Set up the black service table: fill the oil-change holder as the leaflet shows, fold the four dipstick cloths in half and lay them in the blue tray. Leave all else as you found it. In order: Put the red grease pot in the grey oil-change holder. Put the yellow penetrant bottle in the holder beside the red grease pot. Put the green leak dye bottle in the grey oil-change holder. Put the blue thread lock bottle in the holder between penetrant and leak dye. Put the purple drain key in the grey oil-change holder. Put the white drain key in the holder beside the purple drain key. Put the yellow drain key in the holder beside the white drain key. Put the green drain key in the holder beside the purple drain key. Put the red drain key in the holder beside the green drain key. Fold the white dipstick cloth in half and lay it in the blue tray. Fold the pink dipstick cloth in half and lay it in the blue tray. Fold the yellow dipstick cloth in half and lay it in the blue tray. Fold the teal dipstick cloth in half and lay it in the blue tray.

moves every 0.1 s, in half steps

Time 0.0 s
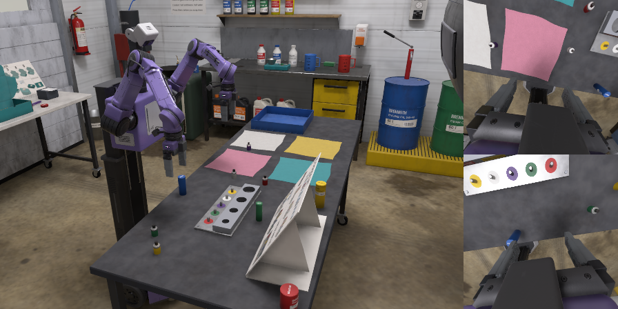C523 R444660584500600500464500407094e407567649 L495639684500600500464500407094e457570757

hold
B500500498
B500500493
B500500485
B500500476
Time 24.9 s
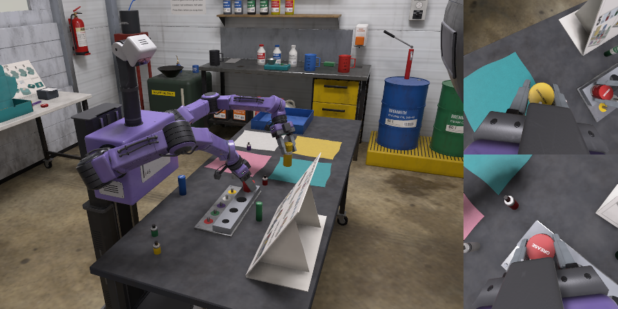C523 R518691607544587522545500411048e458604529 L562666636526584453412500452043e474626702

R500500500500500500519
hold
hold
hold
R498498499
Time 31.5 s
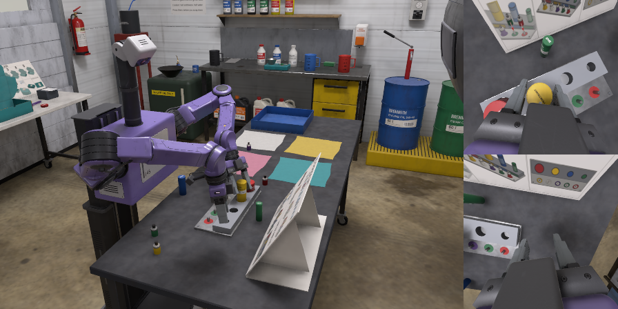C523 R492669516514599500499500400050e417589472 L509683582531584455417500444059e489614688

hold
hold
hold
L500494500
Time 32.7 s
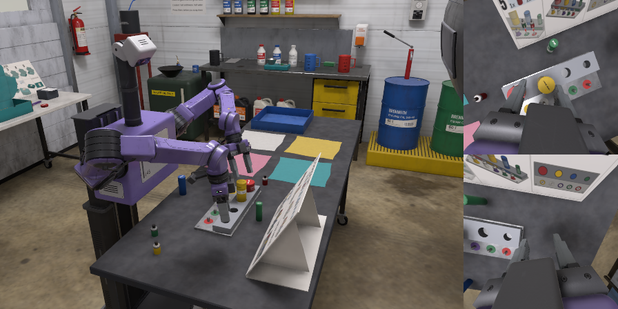C523 R493669517514599500499500400050e419589474 L510668588524591466419499441058e484607689

R507498508 L530472612517480515500
R508498511 L534480626519476516500
R510500512 L535486633519476516500
R512500515 L533492636517474515500
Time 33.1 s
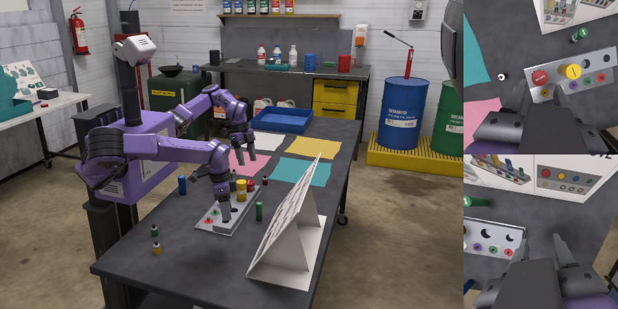C523 R494669519514599499499500400050e420588475 L515663607519595477427498432057e477616699

R515500519501500503500 L529496639516474513497
R518500525 L522502640512474511500
R523500530500500504500 L515508641511476510500e442612529
R525502538 L510514641509476509500
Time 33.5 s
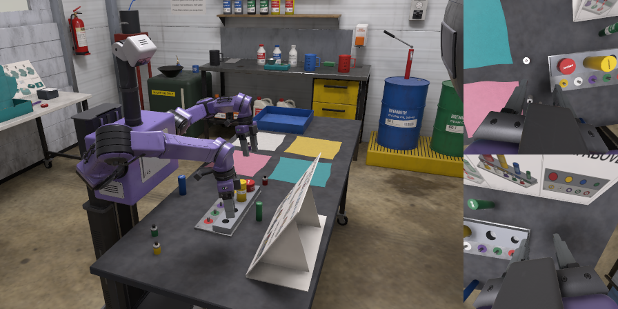C523 R498669523512599500499500400050e424588478 L519663631515598486438498422054e468633705

R528502542500500504500 L507516643509476509500
R532502546500500504500e547504536 L505518642507476508500
R533502549501500507497 L502518643507476508497
R535504550501500507497 L501520642505474507500
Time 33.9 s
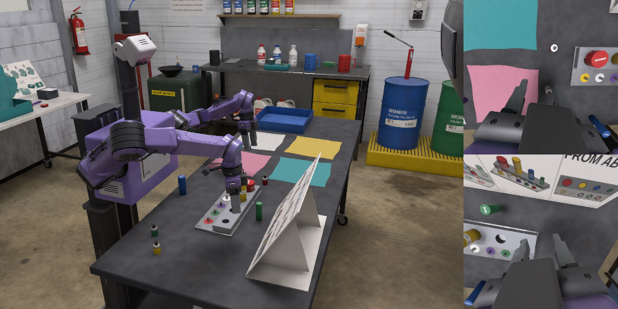C523 R503669531509600500498500400048e432588484 L520665654512599490448498414054e457648707

R534504552 L501520642507474508496
R536502552500500504500 L501520642505474507500e439512509
R536502552500500504500 L501518642507476508500e444494512
R536502552501500507500 L501518642505476507500e450490510
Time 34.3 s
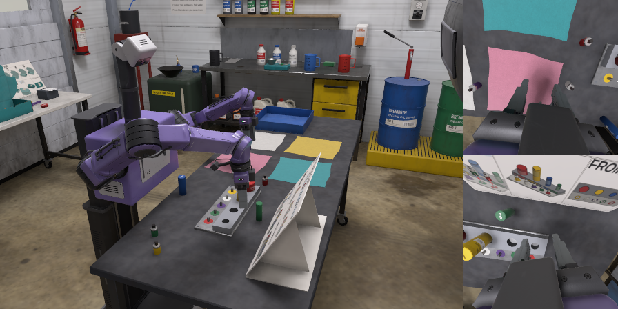C523 R509670539505600499498500400047e440589492 L520668676509599493460498408050e447652709

R535504550 L501516642505476507500e460484508
R535504550502502505500 L501518640505476507500e469486507
R533506549500502504500 L501518640505476507497e474484507
R532506546500500504500 L501522633505478507500
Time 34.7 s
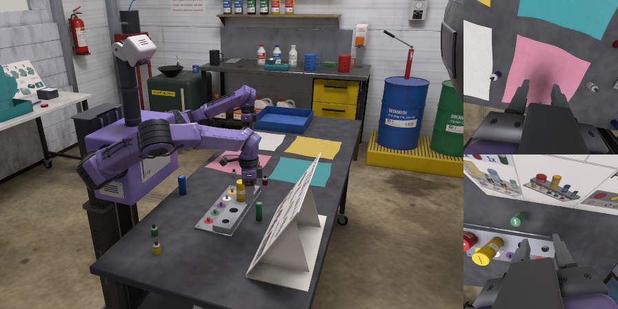C523 R514671546502600500498500400047e446592500 L521670696506600496471498404047e441650710

R531508545500500504500 L502526627505480507500
R528512542 L500532617505482507500
R527516539 L501538606506484505500
R525518535 L500544595504486505500
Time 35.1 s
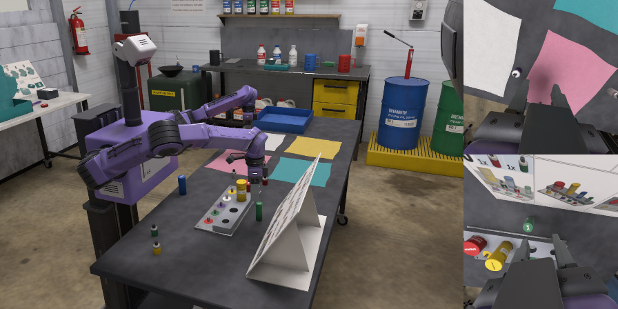C523 R519673554500600500498500400047e451596507 L521676717503600498482498402047e441649710

R524520533e523528530 L500550586504488505500
R521520529 L501550577503488504500
R518518525 L503546569503490504500e515520492
R515514519 L501538555503492504500e515518492
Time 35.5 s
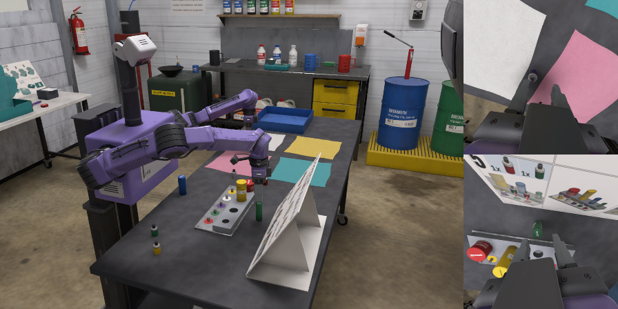C523 R522675558500600500498500400047e455600512 L522683728501600498487498401047e443652709

R511510514 L501528541
L499516524502496501500
R503504504
hold
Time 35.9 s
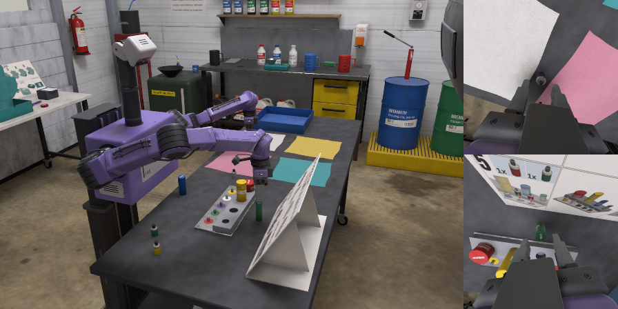C523 R524677560500600500498500400047e456601514 L522686733500600499489499401047e445654708

L499500502
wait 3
R498500499
R498506499 L501504498
R498514499 L501512498500500500497
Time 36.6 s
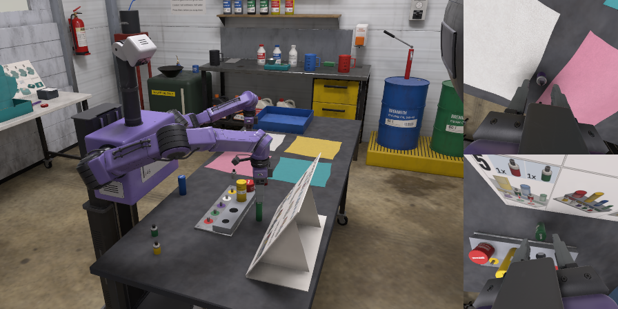C523 R524677560500600500498500400047e456601514 L522687733500600499490499401046e445654708

R500528500 L499524497
R500542500500500500497 L498536499
R500550500 L498546499502500501500
R498554499 L498548499
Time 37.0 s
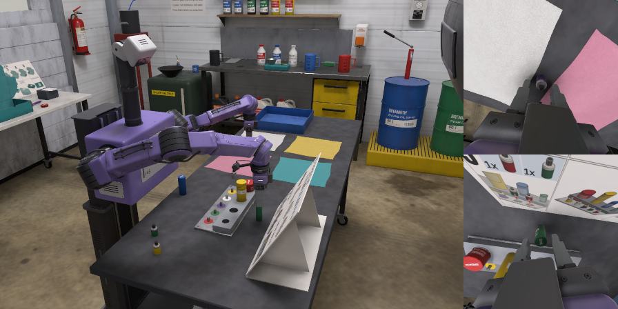C523 R524684560500600500498500400044e457604515 L522693733499600500490500401044e444656708

R497550501 L498546499
R498544499 L499540497e494524490
R497534501 L498530499501500498500
R498524499 L498522499
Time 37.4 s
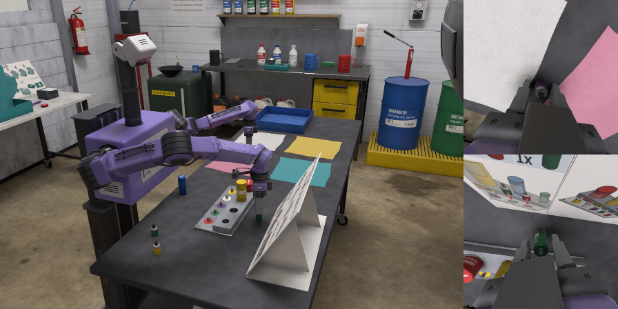C523 R523691560500600500498500400044e458607515 L521699733500600500489500401044e443659706

R500514500
hold
hold
R500500500500500500460 L500500500500500500460
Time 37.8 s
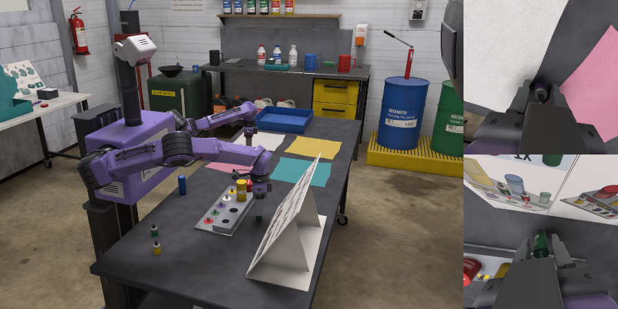C523 R523692560500600500498500400044e458608515 L521700733500600500489500401044e443660706

R500498500500500500460 L500500500500500500460
R500498500500500500460 L500500500500500500468
R500498500500500500490
R500500500500500500490
R500500500500500500490
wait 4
R498490499 L499488497
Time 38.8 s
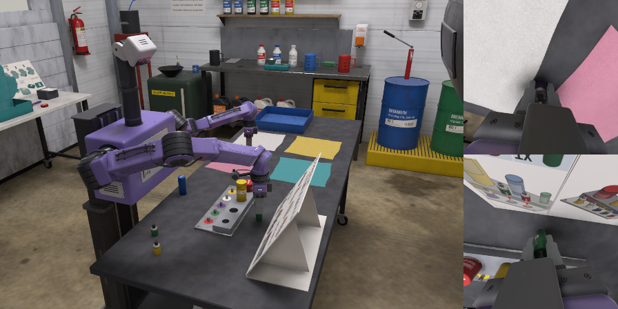C523 R523692560500600500498500400024e458608515 L521700733500600500489500401023e443660706

R496478498e497494492 L500472496
R495456497 L501446489500502500500
R489440494 L503426481
R480434490 L505420464500506500500
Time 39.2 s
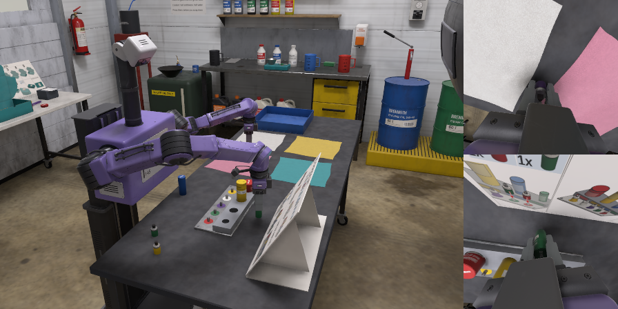C523 R523688560500600500498500400024e457605514 L521695732500600500489500401023e443657707

R469438486 L510426446500508500500
R455452479 L515442424500510500500e507472508
R441466474 L518456408499510502500e511478506
R429478468 L520466396499512502500e513478505
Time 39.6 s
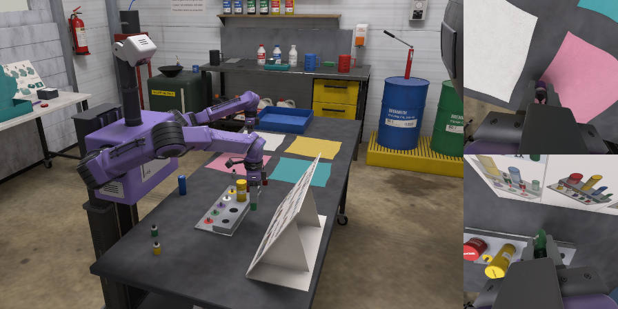C523 R517678557501600500498500400024e452597509 L524683721500600501484501401023e444652709

R421488466e458462442 L521472389497514501500
R417492464 L522474388498514499500
R417498464 L523476386498514499500
R424502468501500503500 L523476386498514499500
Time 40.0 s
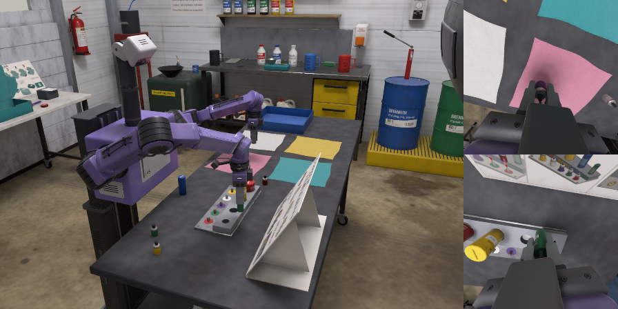C523 R504676552501600500498500400024e445590500 L527679703500600501477501403023e447648710

R432506469 L523476386500514500500
R445512476 L523476386500514500500
R456516480 L522476388500514500500
R471520487e491502482 L520478396497512501500
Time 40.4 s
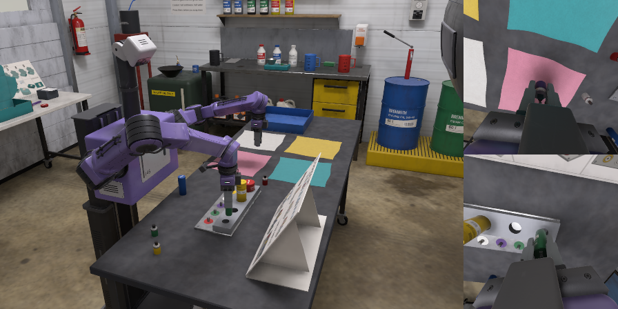C523 R494678547500600500498500400024e440587494 L531675685500600501469501405023e454642710

R482522491e499508488 L519480406497510501500
R490518497 L514484429498508499500
R496514498 L510488451
L505492473498504499500
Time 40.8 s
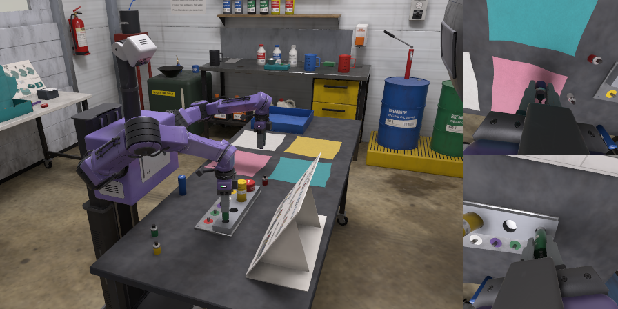C523 R492681546500600500498500400024e439588493 L533672673500600500465500406023e460637708

hold
hold
L500500500
hold
hold
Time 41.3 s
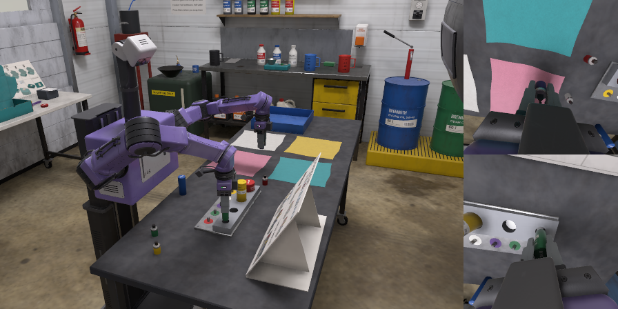C523 R492681546500600500498500400024e439588493 L534672671500600500464500407023e461636708

R500502500
R499506502498500499500
R499508502
R499510502
R500510500
